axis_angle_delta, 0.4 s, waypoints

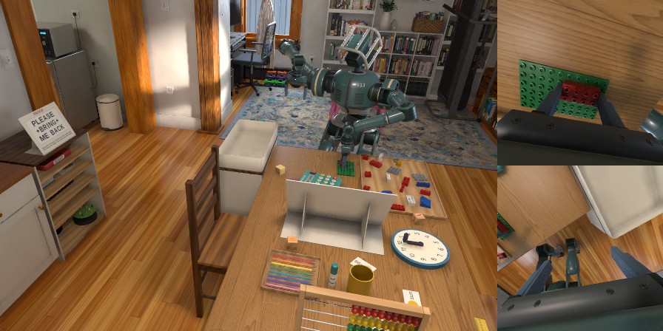R 319 -266 1054, 0 0 -100, 0 -100 0, 110. L 425 112 765, 0 0 -100, -94 -34 0, 62. Base. Camera 2262 608 1768, -74 -46 -49, -53 85 1

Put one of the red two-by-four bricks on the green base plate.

right position: 0.2 0.0 0.0; rotation: -0.01 1.00 0.00 0.1
left position: 0.0 0.0 0.0; rotation: -0.64 0.77 0.00 0.5; gripper: 7.7
base: 0.0 0.0 0.0
